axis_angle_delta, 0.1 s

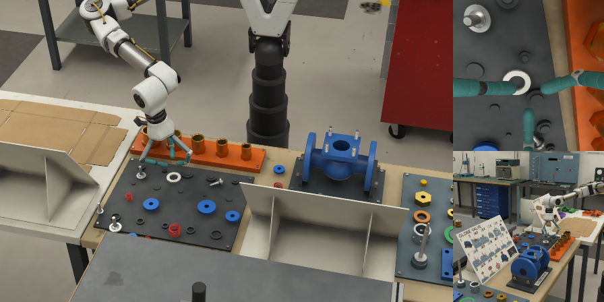R 509 -201 28, -7 17 -98, -70 69 17, 33, tips 0 -23 168, 20 12 167, -20 11 167. Base. Camera 2012 363 1445, -74 -19 -65, -24 97 -2

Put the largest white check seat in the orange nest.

position: 0.5 0.0 -0.1; rotation: -0.89 -0.32 -0.33 3.0; gripper: 3.4; thumb: 0.0 -0.1 -0.1; index: 0.0 0.0 0.0; middle: -0.1 0.0 0.0
base: 0.0 0.0 0.0
